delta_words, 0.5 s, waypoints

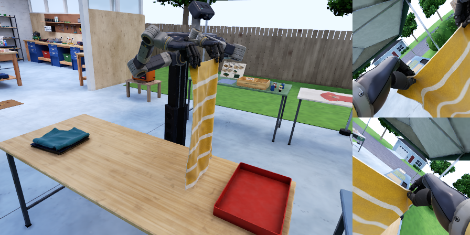R 89 148 989, 51 84 -20, 77 -55 -32, 0, tips 19 50 121, 20 60 125, 4 44 124, -12 47 122, -28 49 109. L 225 154 1227, 33 84 -43, -51 54 67, 0, tips 14 -40 124, 22 -50 125, 3 -49 125, -13 -47 122, -28 -49 109. Base. Camera 1627, 2 37 93, 100 -4 0

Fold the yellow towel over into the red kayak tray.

R left 1 tipaway 0t503531479i500476489m502491494r500500500 L left 1t508456473i495526485m503513493r500500500l500500500 B500500500
